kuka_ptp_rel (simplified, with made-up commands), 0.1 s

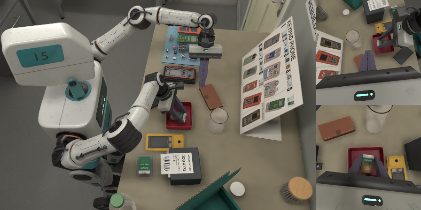R joints 131 5 -113 98 -79 72 99, 486 3 30, 45 -10 -89, -21 -98 0, 45. L joints 125 20 -119 49 -26 88 -67, 568 87 161, -2 -53 -85, -100 5 -1, 0. Torso joints 391. Base. Camera 418 -576 1053, -4 53 -85, 100 2 -3

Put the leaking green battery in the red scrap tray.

R: PTP_REL {A1 -0.22, A2 -0.11, A3 -0.19, A4 0.07, A5 -0.24, A6 -0.22, A7 0.22}
R: GRIP(35.1)
L: PTP_REL {A1 -0.06, A2 -0.04, A3 0.00, A4 -0.12, A5 0.01, A6 0.05, A7 -0.04}
L: GRIP(5.0)
